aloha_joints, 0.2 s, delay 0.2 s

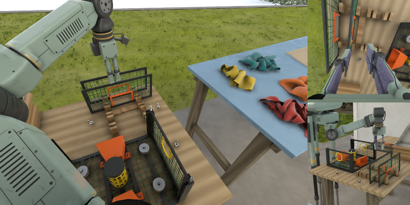R joints -36 108 74 85 75 106 27, 757 -85 221, 4 1 -100, -99 -15 -4, 36. Torso joints 617. Base. Head -24 44. Camera 231 -34 550, 66 -29 -69, -41 -91 0
[-0.626, 1.882, 1.294, 1.488, 1.307, 1.845, 0.479, 0.30, 0.617, 0.000, 0.000, 0.000, -0.420, 0.766]

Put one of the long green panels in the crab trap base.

[-0.520, 1.865, 1.330, 1.366, 1.368, 1.818, 0.678, 0.30, 0.617, 0.000, 0.000, 0.000, -0.422, 0.766]
